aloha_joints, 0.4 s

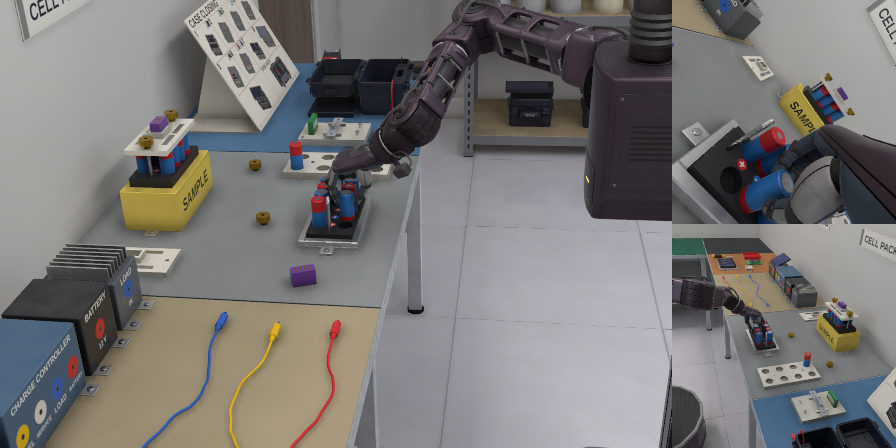R joints 98 48 -120 121 28 -71 90, 522 -175 845, 20 -19 -96, 98 2 20, 19, tips 12 21 104, 20 54 105, 5 52 105, -8 35 47, -18 35 43. Torso joints 578. Base. Camera 242 1275 1562, 18 -87 -46, -98 -18 -5
[1.707, 0.835, -2.094, 2.110, 0.491, -1.239, 1.575, 0.23, 0.012, 0.021, 0.104, 0.020, 0.054, 0.105, 0.005, 0.052, 0.105, -0.008, 0.035, 0.047, -0.018, 0.035, 0.043, 0.578, 0.000, 0.000, 0.000]

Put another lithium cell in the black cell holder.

[1.706, 0.838, -2.094, 2.113, 0.488, -1.239, 1.576, 0.29, 0.012, 0.018, 0.104, 0.020, 0.057, 0.105, 0.005, 0.055, 0.105, -0.008, 0.034, 0.047, -0.018, 0.035, 0.042, 0.578, 0.000, 0.000, 0.000]
